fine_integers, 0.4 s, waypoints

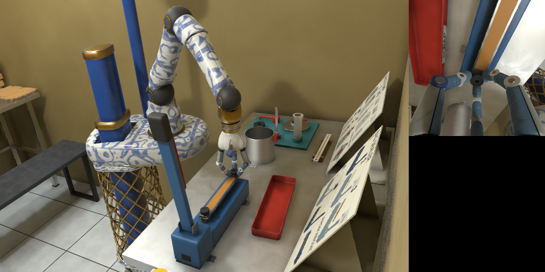R 368 -311 905, 1 0 -100, -87 49 -1, 23, tips 0 -20 146, 17 10 146, -17 9 146. Base. Camera 476 -1286 1533, -17 88 -45, 98 15 -10
36810,-31076,90518,-15881,27070,-94,2291,0,-1969,14597,1715,955,14629,-1655,944,14619,0,0,0

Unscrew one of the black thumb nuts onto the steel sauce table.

36826,-31104,90563,-24785,19247,-58,672,0,-1170,14221,415,255,13929,-389,216,13965,60,-11,0
